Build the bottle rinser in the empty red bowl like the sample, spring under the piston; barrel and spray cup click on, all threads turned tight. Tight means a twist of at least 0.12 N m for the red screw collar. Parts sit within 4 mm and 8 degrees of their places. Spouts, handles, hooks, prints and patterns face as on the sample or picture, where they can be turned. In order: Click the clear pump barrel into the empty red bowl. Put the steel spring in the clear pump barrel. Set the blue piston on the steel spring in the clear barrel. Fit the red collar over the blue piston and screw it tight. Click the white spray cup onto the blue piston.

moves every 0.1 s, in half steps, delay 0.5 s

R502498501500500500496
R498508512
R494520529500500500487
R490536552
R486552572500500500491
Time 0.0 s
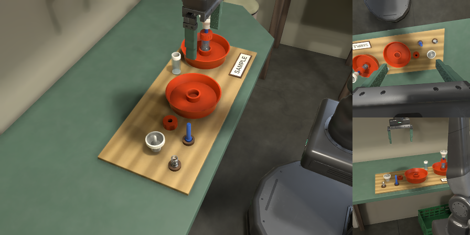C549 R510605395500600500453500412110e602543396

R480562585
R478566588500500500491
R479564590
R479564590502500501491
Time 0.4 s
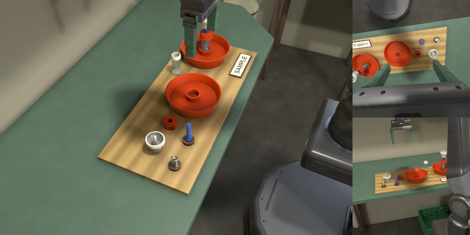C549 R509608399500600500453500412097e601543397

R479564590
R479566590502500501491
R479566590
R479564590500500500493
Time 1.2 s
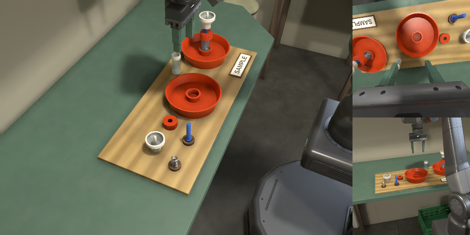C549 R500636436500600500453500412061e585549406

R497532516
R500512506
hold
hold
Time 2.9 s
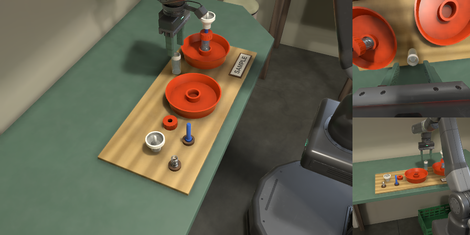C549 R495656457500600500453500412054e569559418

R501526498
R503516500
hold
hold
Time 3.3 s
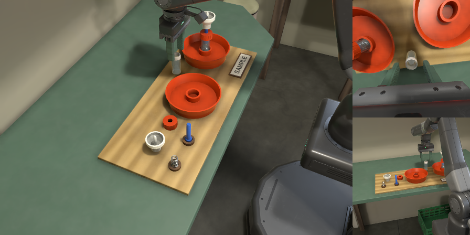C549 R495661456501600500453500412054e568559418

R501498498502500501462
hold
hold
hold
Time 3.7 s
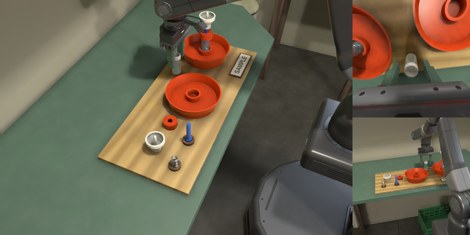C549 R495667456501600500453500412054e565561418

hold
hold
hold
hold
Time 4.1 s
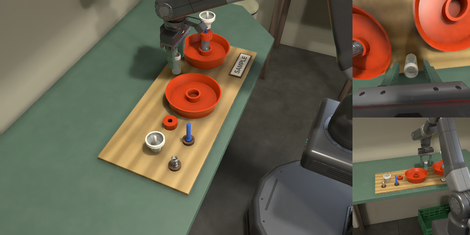C549 R495667456500600501453501412054e565561418

R502480501
R504460498
R507440485
R513432469
R521442444
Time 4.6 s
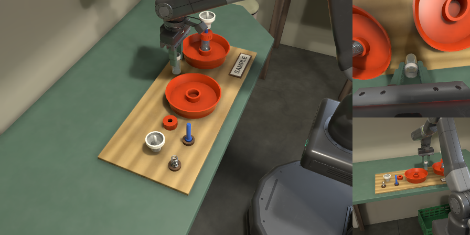C549 R495667456500600501453501412028e565561418

R529458425
R535476412
R536486410
R534496413
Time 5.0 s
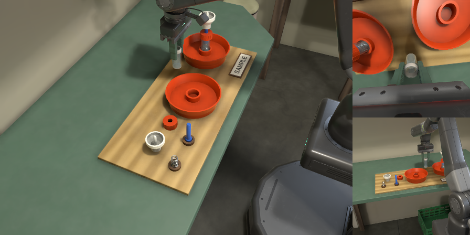C549 R496658454500600501453501412028e569558417

R530504424
R522514446
R514520468
R506514487
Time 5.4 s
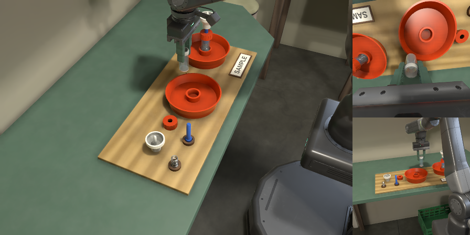C549 R502650438500600501453501412028e579552409

R504504495
hold
hold
hold
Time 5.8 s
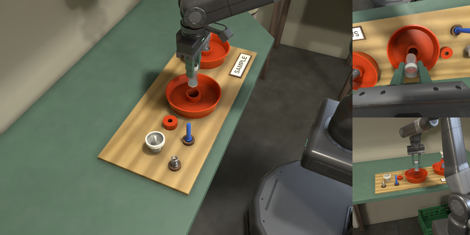C549 R507652424500600501453501412028e585549403

hold
R502498501
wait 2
R502514501
R500528500
R500532500
R503528500
R503526500
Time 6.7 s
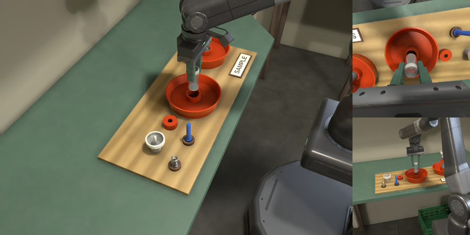C549 R507653422500600501453501412028e585549402

R503524500
R502522501
R502516501
R502522501
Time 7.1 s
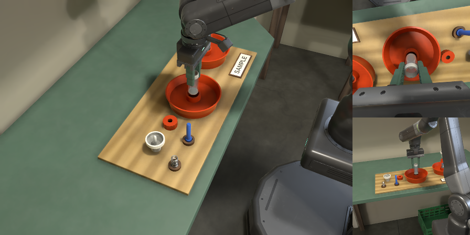C549 R507658422500600501453501412028e583550403

R502528501
R502534501
R502540501
hold
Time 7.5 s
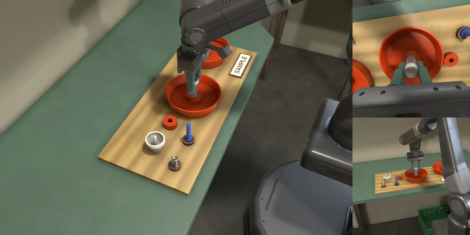C549 R507663422500600500453500412028e580551403

hold
R502526501
R502512501
R502502501
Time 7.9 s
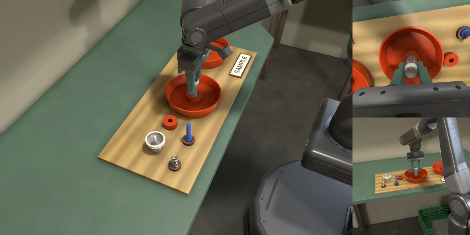C549 R507663422499600500453500412028e580551403

R502496501
hold
hold
hold
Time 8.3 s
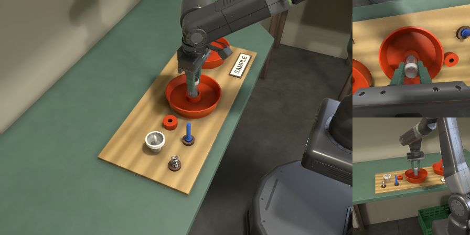C549 R507663422499600500453500412028e580551403

R502498501498500499517
hold
R502500501
hold
hold
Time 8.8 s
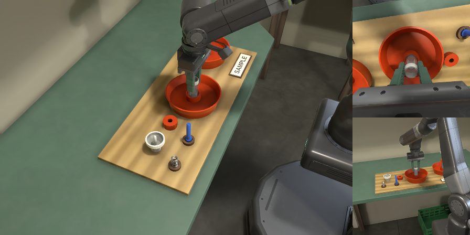C549 R507663422499600500453500412028e581551403

hold
R501494498
R501476498
R501454498
R501428490
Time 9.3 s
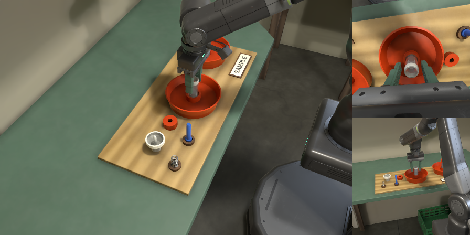C549 R507663423500600500453500412045e580551403

R497416476
R488434446
R482466416
R477502400
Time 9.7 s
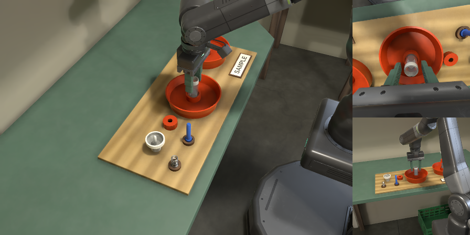C549 R507661422500600500453500412045e581550403

R476524398500500500497
R476534398
R476534398
R479536398
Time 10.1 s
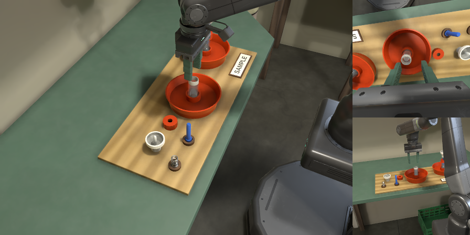C549 R506646417500600500453500412045e588548401

R477536400
R478538405
R482542416
R488542440
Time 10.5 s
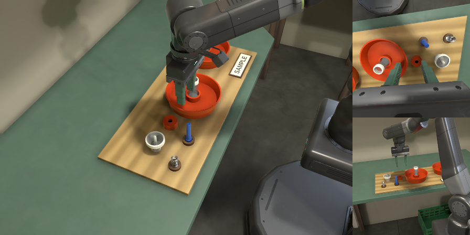C549 R501649398500600501453501412045e583550393

R494536466
R498520487
R500506497
hold
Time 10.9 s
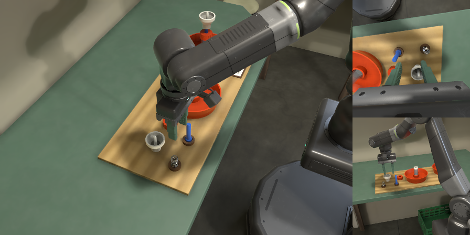C549 R495658374500600501453501412042e575555383

hold
R503510500
R503522500
R503526500
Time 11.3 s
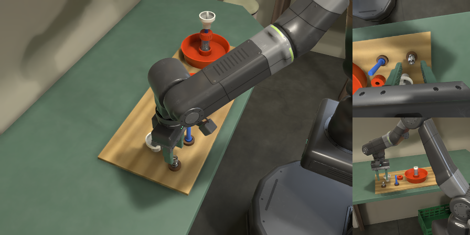C549 R492665365500600500453500412042e571559378

R504522501
R504512501
hold
hold
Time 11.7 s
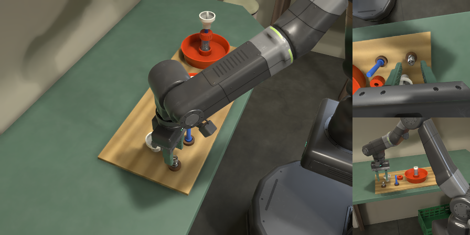C549 R493667364500600500453500412042e570559378

R503498500500500500471
hold
hold
hold
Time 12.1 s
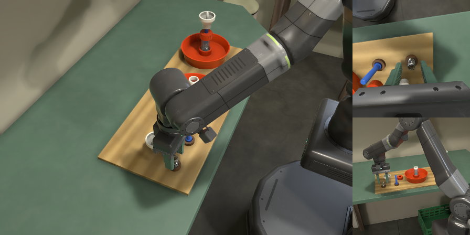C549 R493671364500600500453500412042e568560377

hold
hold
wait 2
R502478501
R500456503
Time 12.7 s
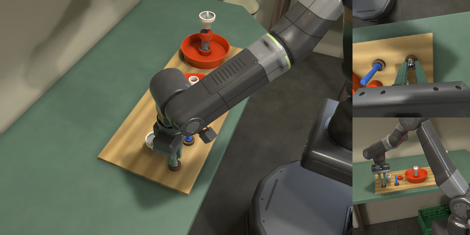C549 R493671364500600500453500412016e569560377

R504430514
R510420529
R516424555
R521440578
R524458593
R527470598
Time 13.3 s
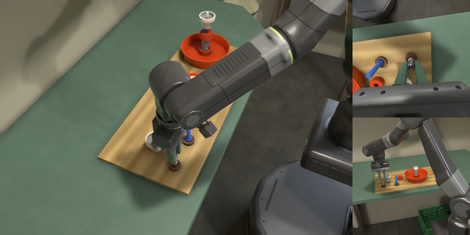C549 R493665365500600500453500412016e570559378

R527476601
R527476601
R526478603
R526480600
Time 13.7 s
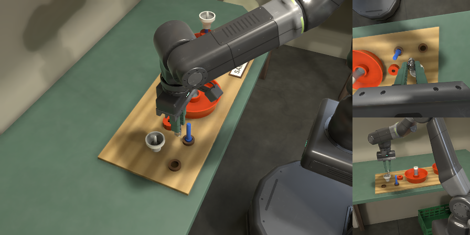C549 R496651378500600500453500412016e579553385

R525484597
R523492590
R519506568
R513516540
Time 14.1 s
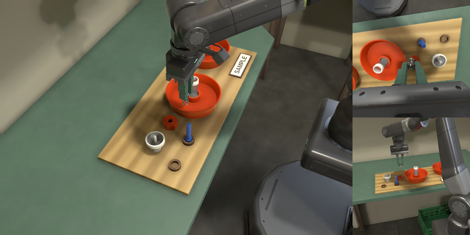C549 R501646399500600500453500412016e585549394

R507512516
hold
R502500501
hold
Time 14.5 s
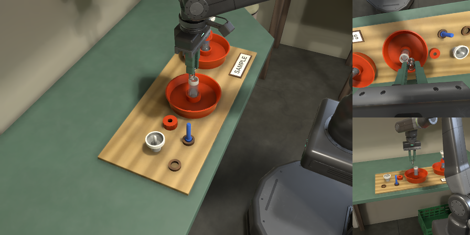C549 R506643419500600500453500412016e589547401

hold
R501498498
hold
R501498498
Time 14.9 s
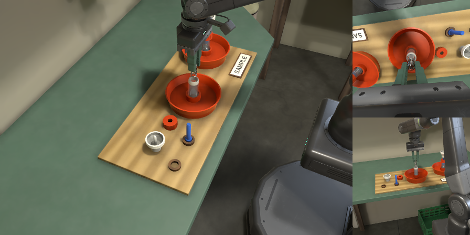C549 R507645422500600500453500412016e588547402

R501498498
hold
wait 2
R503512500
R504526501
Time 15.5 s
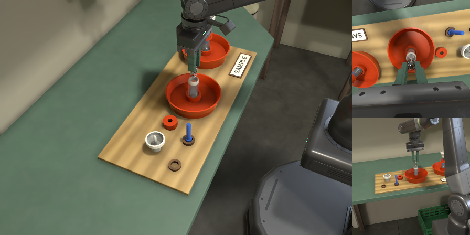C549 R507646422500600500453500412016e588547402

R504532501
R503530503
R502530501
R503528500500500500517
R503516500
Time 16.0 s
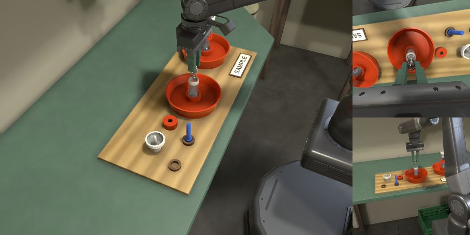C549 R507646422500600500453500412016e588547402

hold
hold
hold
hold
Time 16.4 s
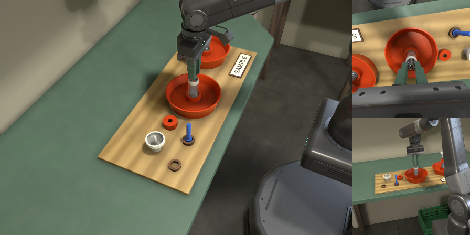C549 R507653422500600500453500412016e585549403

hold
hold
hold
hold
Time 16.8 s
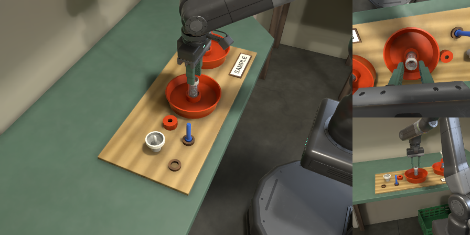C549 R507656422500600500453500412033e584549403

R502480494
R501464480
R495464446
R490478416
R487492397
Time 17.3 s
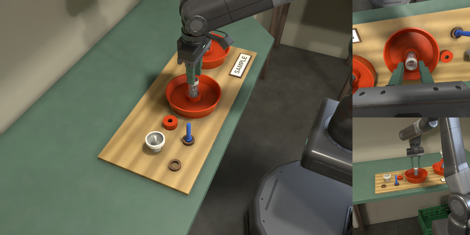C549 R507656422500600500453500412033e584549403

R488504393500500500503
R488514396
R489520404
R493526431
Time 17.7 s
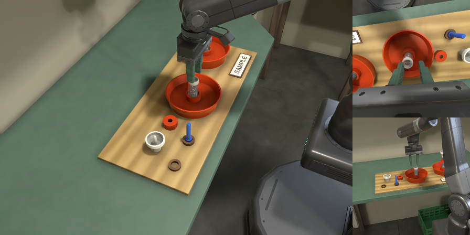C549 R507650417500600500453500412033e587548401

R496528458
R499518483
hold
hold
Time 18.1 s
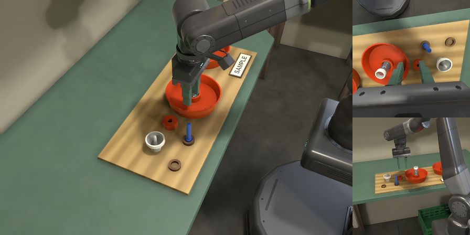C549 R504651395500600501453501412036e585549393

hold
R503516500
R503534500
R502544501
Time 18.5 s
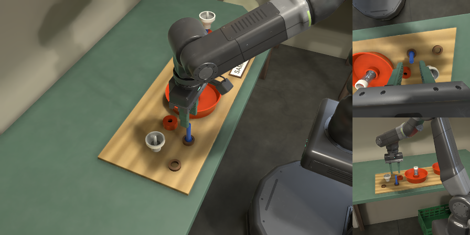C549 R502656384500600501453501412036e582551389

R502538501
R503522503
hold
R502498501
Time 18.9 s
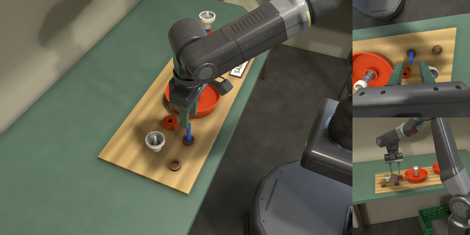C549 R502657384500600500453500412036e581551389

R502498501499500502472
hold
hold
hold
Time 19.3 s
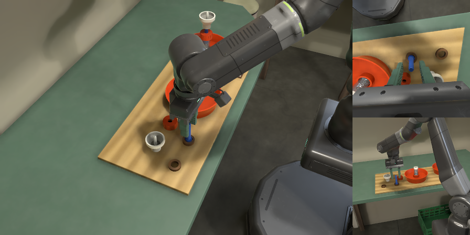C549 R502665384501600500453501412036e578553388

hold
hold
hold
hold
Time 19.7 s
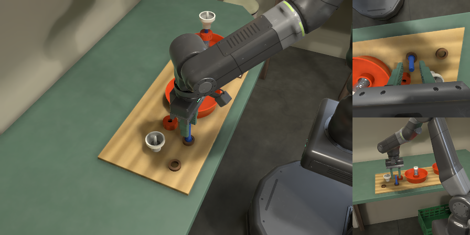C549 R502665384500600500453500412036e578553388

R503478500
R502456504
R505438522
R508430546
R510430569
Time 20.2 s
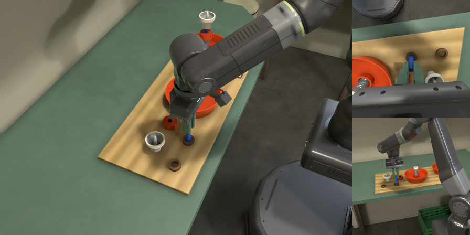C549 R502665384500600500453500412010e578553388

R511440583
R513450590
R514454593
R514460593
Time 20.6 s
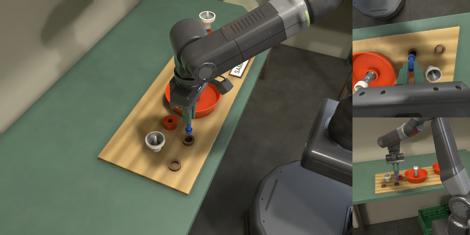C549 R503656387500600500453500412010e582551389

R513468587
R510488566
R506506542
R504510519
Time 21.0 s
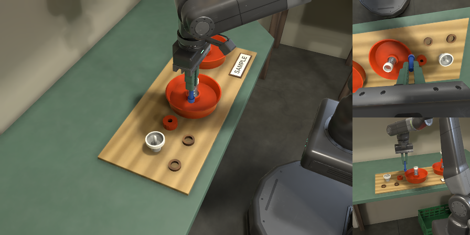C549 R505643405500600499453499412010e589547396

R502502507
hold
hold
R503512500
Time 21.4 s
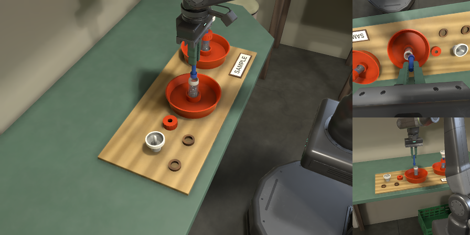C549 R507639421500600499453499412010e591546402

R503522500
R503526500
R501526498
R503526500
